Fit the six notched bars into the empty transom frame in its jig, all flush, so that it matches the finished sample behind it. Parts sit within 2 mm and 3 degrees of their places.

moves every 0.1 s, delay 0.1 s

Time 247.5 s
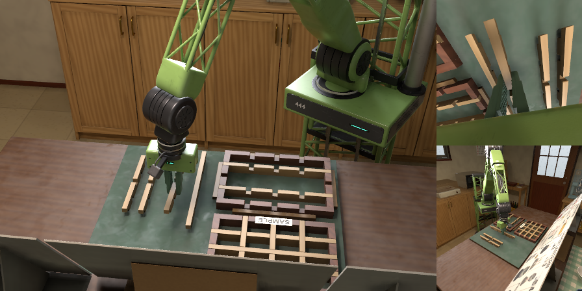C537 R479722497500600500401500515011e526568550

R540495507500499500500
R547498507
R549500508
R550500509500499499500
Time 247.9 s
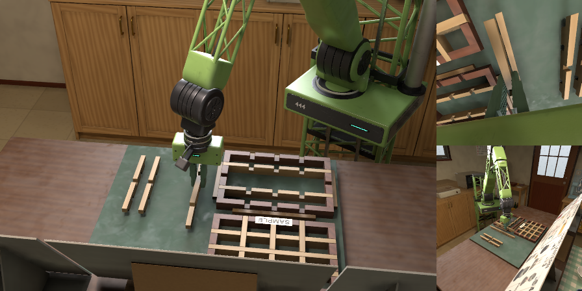C537 R495720500499600500401499514011e536562551

R550499508
R550499508
R550500508
R550500508500499500500
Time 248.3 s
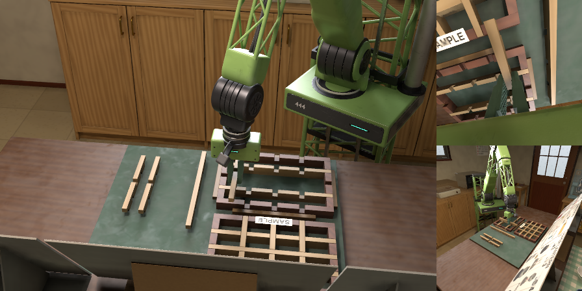C537 R517720504500600500401500513011e548556552

R550500508
R550500508501499499500
R548500507
R542504506500499499500
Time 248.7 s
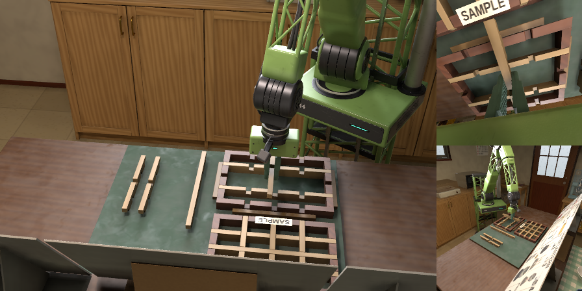C537 R539720507500600500401500512011e561552552

R534507506
R524510504
R515511502
R508510501
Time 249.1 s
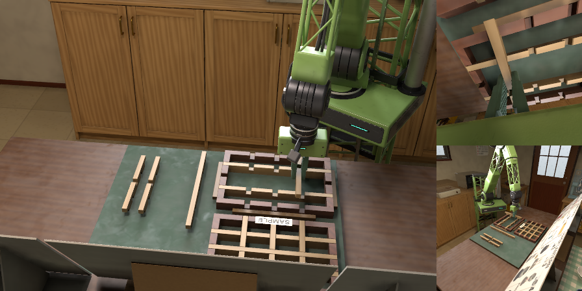C537 R554723510500600500401500511011e569552549

R504508501
hold
R500501500
hold
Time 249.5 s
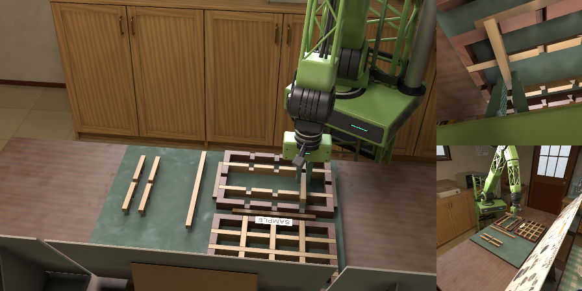C537 R557726510500600500401500511011e569554546

hold
R500505500
R500511500500499501500
R499512499
